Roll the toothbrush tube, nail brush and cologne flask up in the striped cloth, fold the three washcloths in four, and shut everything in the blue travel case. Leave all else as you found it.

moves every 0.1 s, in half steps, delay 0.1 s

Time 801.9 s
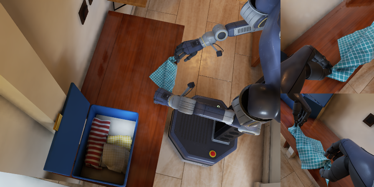C568 R556791415466593485411463475036t515521625i521572625m504573625r488573622l472575609e671740445 L528800365501598520584510447000t513459625i521449626m504451626r488453622l472451609e622766320

hold
hold
hold
R501498498
R500498496
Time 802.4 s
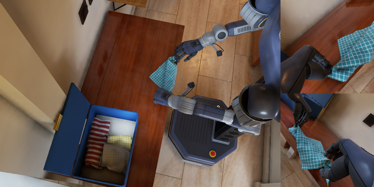C568 R556791415466593484411463475036t515521625i521572625m504573625r488573622l472575609e671739446 L528800365501598520584510447000t513459625i521449626m504451626r488453622l472451609e622766320

hold
hold
hold
R505510489499500506500
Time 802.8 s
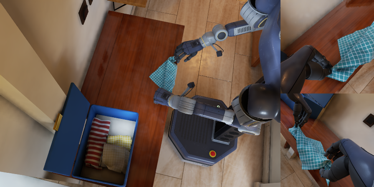C568 R556791414466593484411463475036t515521625i521572625m504573625r488573622l472575609e671740446 L528800365501598520584510447000t513459625i521449626m504451626r488453622l472451609e622766320

R509522480499500513500
R513526477498500514500
R513526477499502513500
R506528481501502512500
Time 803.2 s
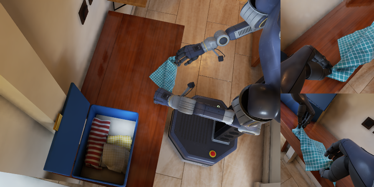C568 R558796410458589483414455475036t515521625i521572625m504573625r488573622l472575609e670737450 L528800365501598520584510447000t513459625i521449626m504451626r488453622l472451609e622766320

R501530483501500512500
R501532483502500510500
R502530486502500510500
R502516490
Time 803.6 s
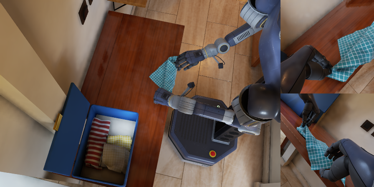C568 R558803407450585484418448475036t515521625i521572625m504573625r488573622l472575609e667739454 L528800365501598520584510447000t513459625i521449626m504451626r488453622l472451609e622766320

hold
hold
L487498501500498500500
R500500500 L475498502502494501500
